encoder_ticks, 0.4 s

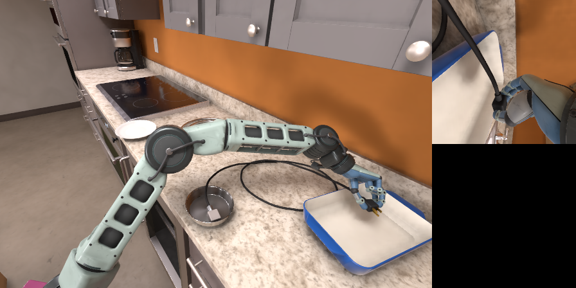R joints 35 38 -42 68 -31 45 12, 544 -817 103, -69 -26 -67, 29 -95 7, 23, tips 12 22 104, 20 57 105, 6 58 105, -8 36 47, -18 35 43. Camera 70 -448 550, 84 11 -53, 15 -99 2
2448,2483,1573,2826,1698,2555,2185,23,12,22,104,20,57,105,6,58,105,-8,36,47,-18,35,43

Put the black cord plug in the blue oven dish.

2442,2489,1567,2842,1693,2540,2199,8,14,41,98,19,49,103,5,49,102,-8,35,47,-18,34,43
